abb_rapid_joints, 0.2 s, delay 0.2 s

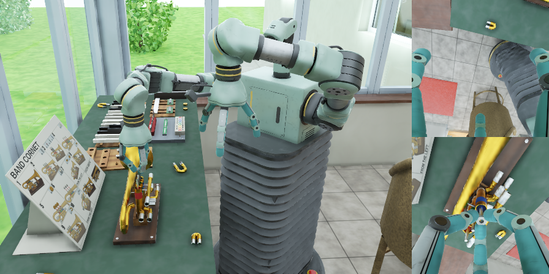R joints 103 22 -93 72 -119 118 53, 587 -137 183, 0 0 -100, -73 69 0, 11, tips 0 -11 146, 12 7 146, -12 7 146. L joints 129 24 -104 72 -104 130 -88, 516 153 361, 0 0 -100, 0 -100 0, 142, tips 0 82 147, 71 -41 147, -71 -41 147. Torso joints 263. Base. Camera 1134 663 735, -66 -62 -43, -69 73 0
T_ROB_R: MoveAbsJ [103.3,22.4,-92.7,71.5,-119.0,118.1,52.9], vmax, fine, tool0;
T_ROB_R: g_MoveTo 10.5;
T_ROB_R: Set_thumb [0.0,-11.4,146.3];
T_ROB_R: Set_index [11.9,7.2,146.0];
T_ROB_R: Set_middle [-12.5,7.4,146.4];
T_ROB_L: MoveAbsJ [128.9,23.5,-103.7,72.4,-103.9,129.7,-88.4], vmax, fine, tool0;
T_ROB_L: g_MoveTo 142.1;
T_ROB_L: Set_thumb [0.0,82.0,146.6];
T_ROB_L: Set_index [71.1,-41.0,146.5];
T_ROB_L: Set_middle [-71.1,-41.0,146.5];
Set_torso [262.9];
Set_base [0.0,0.0,0.0];

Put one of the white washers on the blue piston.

T_ROB_R: MoveAbsJ [102.6,22.6,-92.6,72.0,-119.2,117.5,53.6], vmax, fine, tool0;
T_ROB_R: g_MoveTo 0.0;
T_ROB_R: Set_thumb [0.0,-7.4,144.4];
T_ROB_R: Set_index [6.1,4.9,143.2];
T_ROB_R: Set_middle [-5.2,3.7,142.8];
Set_base [0.1,0.0,0.0];
